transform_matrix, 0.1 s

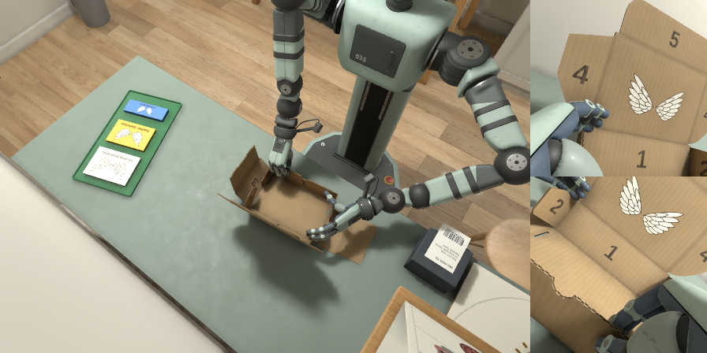R 480 -55 900, 2 25 -97, 100 6 4, 0, tips 14 32 104, 17 41 104, 7 42 104, -11 42 102. L 555 89 934, 18 -94 -27, -98 -18 -3, 81, tips 12 26 94, 18 -104 95, 3 -105 96, -8 -106 91. Base. Camera 952 234 1878, -38 -30 -88, -58 82 -3
right matrix: -0.071 0.997 0.022 0.480 0.967 0.063 0.247 -0.055 0.245 0.039 -0.969 0.900; gripper: 0.000; thumb: 0.014 0.032 0.104; index: 0.017 0.041 0.104; middle: 0.007 0.042 0.104; ring: -0.011 0.042 0.102
left matrix: 0.022 -0.983 0.185 0.555 -0.275 -0.184 -0.944 0.089 0.961 -0.030 -0.274 0.934; gripper: 0.081; thumb: 0.012 0.026 0.094; index: 0.018 -0.104 0.095; middle: 0.003 -0.105 0.096; ring: -0.008 -0.106 0.091
base: 0.000 0.000 0.000

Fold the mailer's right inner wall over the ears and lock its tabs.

right matrix: -0.067 0.998 0.009 0.477 0.969 0.062 0.240 -0.055 0.239 0.025 -0.971 0.887; thumb: 0.019 0.066 0.083; index: 0.016 0.023 0.094; middle: 0.004 0.033 0.099; ring: -0.010 0.038 0.100
left matrix: 0.011 -0.982 0.188 0.543 -0.278 -0.183 -0.943 0.088 0.961 -0.041 -0.275 0.929; thumb: 0.013 0.026 0.094; index: 0.018 -0.104 0.094; middle: 0.004 -0.104 0.096; ring: -0.010 -0.105 0.093
